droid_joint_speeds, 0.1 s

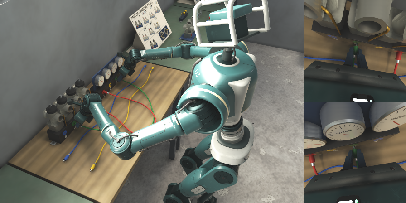R joints 61 33 -65 77 -135 68 -137, 642 -213 46, 51 -1 -86, -1 -100 0, 12. L joints 60 32 -63 77 -136 70 -139, 639 211 47, 49 0 -87, 0 -100 0, 12. Torso joints 394. Base. Camera -90 992 1023, 31 -71 -64, -91 -40 1

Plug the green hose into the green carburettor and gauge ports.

[0.09, -0.18, -0.01, -0.41, 0.07, -0.11, -0.20, 1.00, 0.08, -0.17, -0.01, -0.38, 0.04, -0.11, -0.17, 1.00, 0.000, -0.003, 0.000, 0.00]
